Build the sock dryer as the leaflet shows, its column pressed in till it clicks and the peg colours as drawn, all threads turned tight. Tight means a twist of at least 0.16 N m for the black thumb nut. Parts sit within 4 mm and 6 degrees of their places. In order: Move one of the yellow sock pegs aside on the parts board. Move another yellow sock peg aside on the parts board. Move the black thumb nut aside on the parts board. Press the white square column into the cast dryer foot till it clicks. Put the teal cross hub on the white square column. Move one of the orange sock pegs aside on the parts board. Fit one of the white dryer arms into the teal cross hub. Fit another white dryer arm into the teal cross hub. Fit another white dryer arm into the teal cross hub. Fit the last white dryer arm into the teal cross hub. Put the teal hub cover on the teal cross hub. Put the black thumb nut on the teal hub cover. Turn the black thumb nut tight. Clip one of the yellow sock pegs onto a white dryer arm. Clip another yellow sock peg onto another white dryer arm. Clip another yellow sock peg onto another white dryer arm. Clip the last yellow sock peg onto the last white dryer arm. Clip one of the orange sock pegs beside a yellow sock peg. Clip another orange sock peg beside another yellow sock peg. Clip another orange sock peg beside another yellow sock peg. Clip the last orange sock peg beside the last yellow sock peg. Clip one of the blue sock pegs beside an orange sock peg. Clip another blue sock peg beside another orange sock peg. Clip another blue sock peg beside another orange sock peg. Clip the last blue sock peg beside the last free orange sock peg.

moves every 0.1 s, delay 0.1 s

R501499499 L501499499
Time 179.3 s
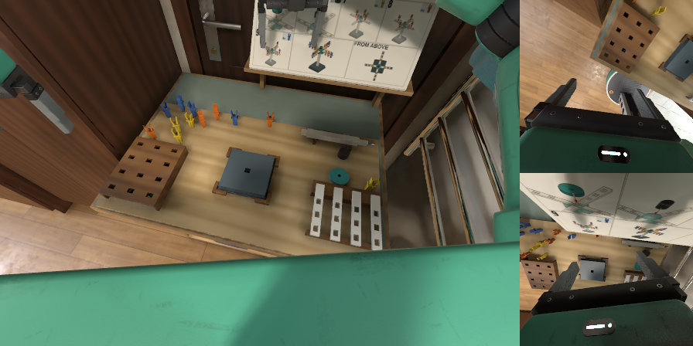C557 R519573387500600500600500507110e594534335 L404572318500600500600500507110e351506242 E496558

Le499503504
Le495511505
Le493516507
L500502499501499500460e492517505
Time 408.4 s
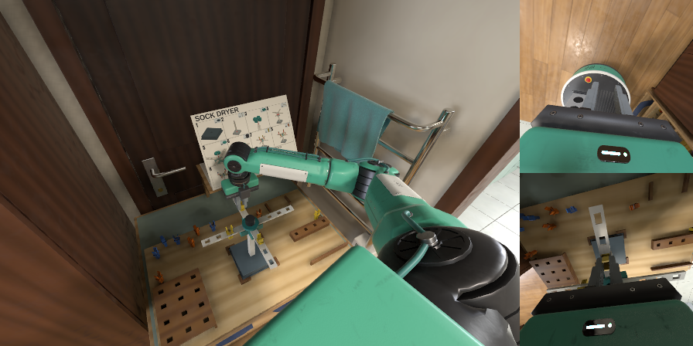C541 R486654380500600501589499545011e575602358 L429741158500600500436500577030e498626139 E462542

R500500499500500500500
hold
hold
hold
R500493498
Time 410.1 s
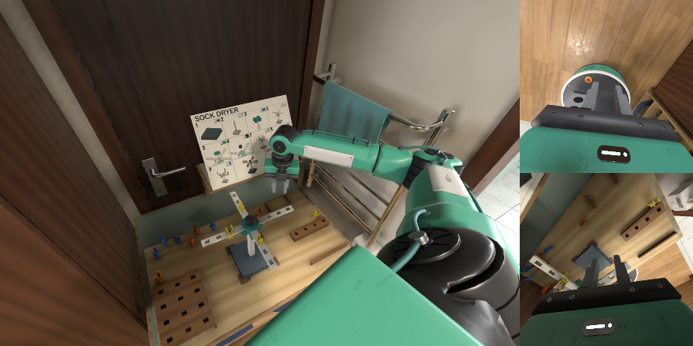C541 R522649394500600500599500489028e602588350 L429741158500600500436500577030e497626139 E462542

R543542515500526500500
R542542515500526500500
R541541514500525499500
R541542514500525499500e504503495
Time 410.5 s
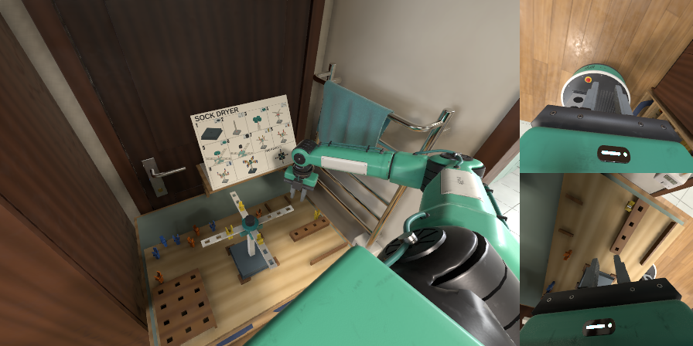C541 R540667401500600500588500452028e609587345 L429741158500600500436500577030e497626139 E462542

R540542514500525500500
R538538514501523500500
R533534511501521500500
R524524508501515500500
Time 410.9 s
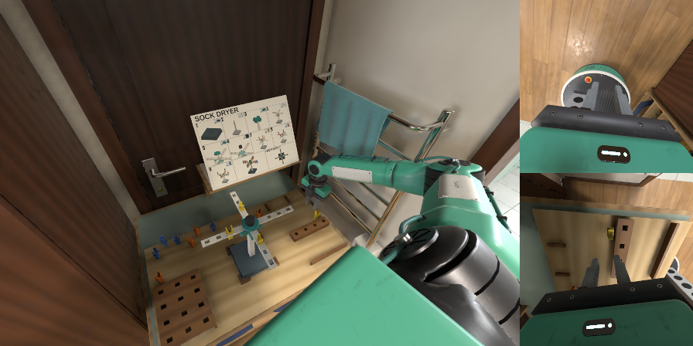C541 R558685408500600499565499424028e610590343 L429741158500600500436500577030e497626139 E462542

R514514504500509500500
R507506501
hold
hold
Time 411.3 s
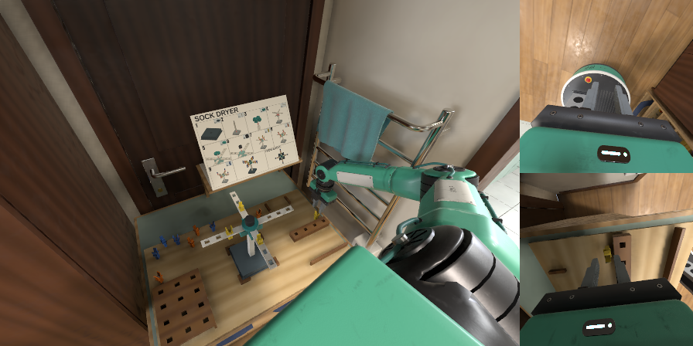C541 R565693411500600499552500415028e609594342 L429741158500600500436500577030e497626138 E462542

hold
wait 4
R499500499500501500500
R500502498
R500505497501501499500
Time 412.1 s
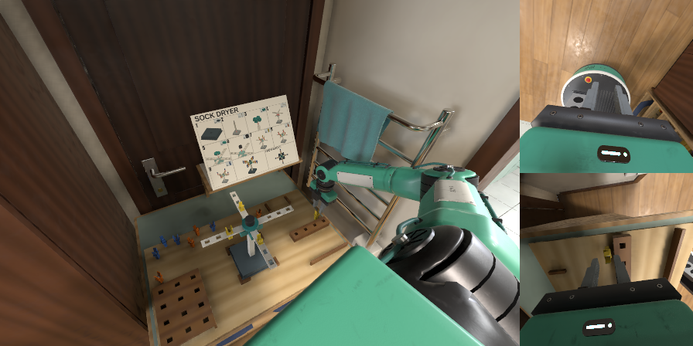C541 R565693411500600500552500415028e609594342 L429741158500600500436500577030e497626139 E462542

R500508497
R499513498
R500516499
R500511499
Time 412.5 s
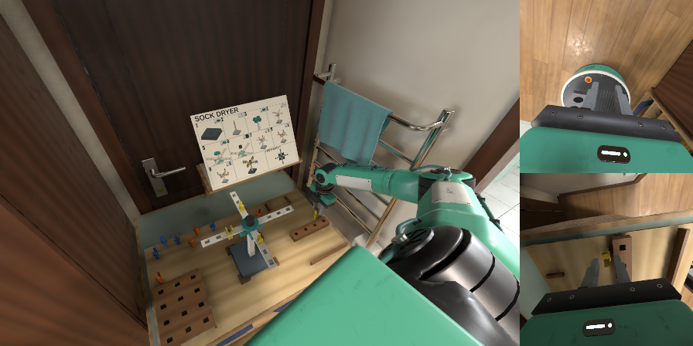C541 R565697410501600500551500414028e608596342 L429741158500600500436500577030e497626139 E462542

hold
hold
R500499498500500500479
hold
